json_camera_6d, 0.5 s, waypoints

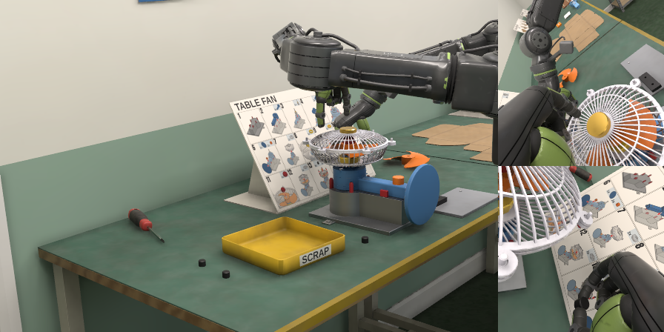R 264 -33 1856, 5 97 25, -100 7 -6, 2, tips 17 34 106, 19 58 108, 7 45 63, -10 43 56, -22 41 51. L 197 -116 1650, 13 93 33, -69 32 -65, 54, tips 15 1 125, 15 -93 126, 7 -44 74, -10 -40 66, -22 -39 59. Base. Camera 557, -5 -97 -25
{"right": {"position": [0.264, -0.033, 1.856], "rotation": [0.077, 0.243, -0.967, -0.996, 0.071, -0.061], "gripper": 0.002, "thumb": [0.017, 0.034, 0.106], "index": [0.019, 0.058, 0.108], "middle": [0.007, 0.045, 0.063], "ring": [-0.010, 0.043, 0.056], "little": [-0.022, 0.041, 0.051]}, "left": {"position": [0.197, -0.116, 1.650], "rotation": [0.713, 0.146, -0.686, -0.690, 0.324, -0.648], "gripper": 0.054, "thumb": [0.015, 0.001, 0.125], "index": [0.015, -0.093, 0.126], "middle": [0.007, -0.044, 0.074], "ring": [-0.010, -0.040, 0.066], "little": [-0.022, -0.039, 0.059]}, "base": [0.000, 0.000, 0.000]}

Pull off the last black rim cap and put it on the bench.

{"right": {"position": [0.326, 0.054, 1.913], "rotation": [0.040, 0.247, -0.968, -0.998, 0.061, -0.025], "gripper": 0.000, "thumb": [0.018, 0.041, 0.103], "index": [0.020, 0.050, 0.103], "middle": [0.007, 0.045, 0.063], "ring": [-0.010, 0.043, 0.056], "little": [-0.021, 0.041, 0.052]}, "left": {"position": [0.209, -0.118, 1.658], "rotation": [0.932, 0.049, -0.360, -0.356, 0.322, -0.877], "gripper": 0.055, "thumb": [0.015, 0.001, 0.124], "index": [0.015, -0.094, 0.125], "middle": [0.007, -0.044, 0.074], "ring": [-0.010, -0.040, 0.065], "little": [-0.021, -0.039, 0.059]}, "base": [0.000, 0.000, 0.000]}
